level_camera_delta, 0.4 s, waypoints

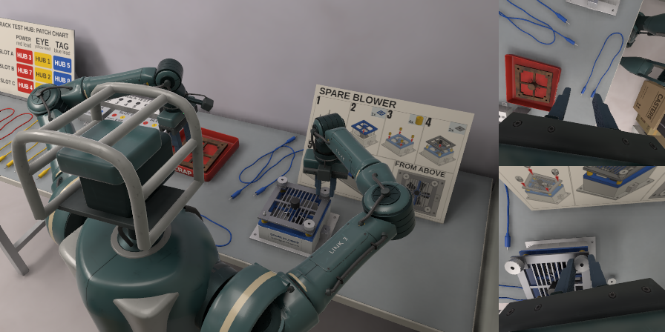R 139 858 858, 0 100 1, 96 0 -29, 24. L -226 745 947, 0 100 0, -44 1 -90, 42. Base. Camera 968, -5 66 75, 100 7 0

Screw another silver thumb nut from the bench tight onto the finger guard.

R500503500500602502492 L500500500500500500500 B500500500
